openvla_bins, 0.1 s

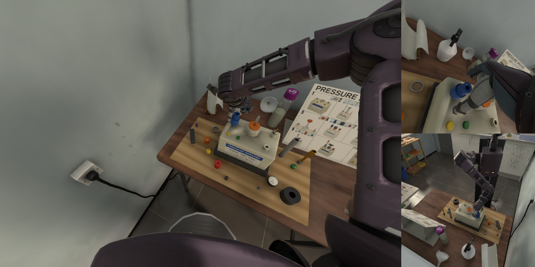R 144 -78 553, 0 60 80, 76 -52 38, 75, tips 12 -5 104, 20 83 105, 7 83 105, -8 34 54, -18 33 47. Base. Camera 611, 0 -60 -80

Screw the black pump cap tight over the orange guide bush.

128 119 116 128 126 126 235 128 128 128 128 128 128 128 128 128 128 128 129 128 128 128 128 128 128
